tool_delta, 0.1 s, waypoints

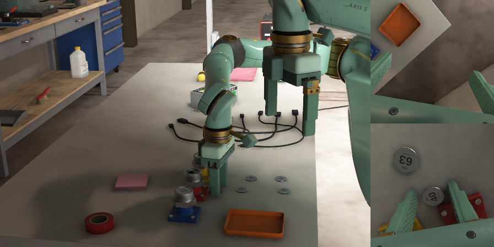R 59 569 1160, 0 100 -1, -37 -1 -93, 44. L 170 309 890, 0 100 0, 37 0 -93, 110. Camera 582, -1 33 94, 100 4 0

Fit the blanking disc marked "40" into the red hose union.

R500500500500500501480 L500500500
